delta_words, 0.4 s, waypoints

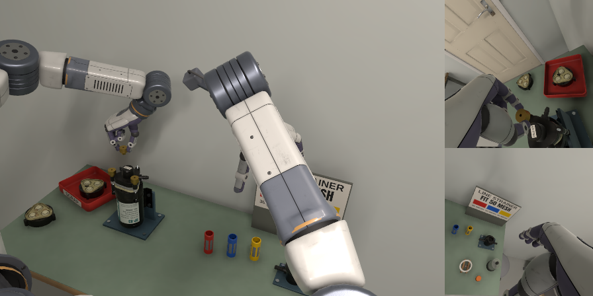R 91 402 592, 0 100 0, 67 0 74, 96, tips 15 -12 123, 21 106 124, 4 106 125, -13 107 122, -28 104 102. L -241 606 982, -1 100 -1, 99 1 -14, 7, tips 15 -31 124, 15 -62 125, 6 -44 64, -10 -43 57, -21 -42 52. Camera 875, 3 52 86, 100 -6 0

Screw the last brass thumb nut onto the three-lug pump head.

R right 0 tipaway 0 L right 30 down 39 away 23 tipaway 1 ccw 14 tipright 1 close 7t502483495i503517494m500500499r500500500l500501500
